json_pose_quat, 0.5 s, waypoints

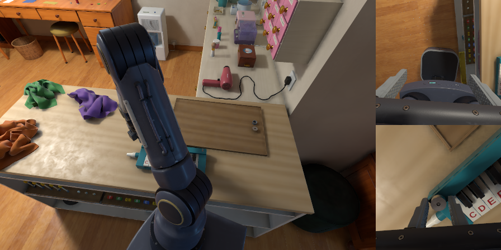R 344 -412 840, -2 0 -100, -92 40 1, 34. L 375 43 1174, 0 0 -100, 0 -100 0, 110. Base. Head -68 52. Camera 0 -71 1535, 23 -57 -79, -93 -37 0
{"right": {"position": [0.344, -0.412, 0.840], "rotation": [0.007, 0.548, -0.837, -0.003], "gripper": 0.034}, "left": {"position": [0.375, 0.043, 1.174], "rotation": [0.001, -1.000, 0.000, 0.001], "gripper": 0.110}, "base": [0.000, 0.000, 0.000], "head": [-1.190, 0.903]}

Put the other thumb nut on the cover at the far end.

{"right": {"position": [0.269, -0.461, 0.887], "rotation": [0.006, 0.607, -0.795, 0.000]}}
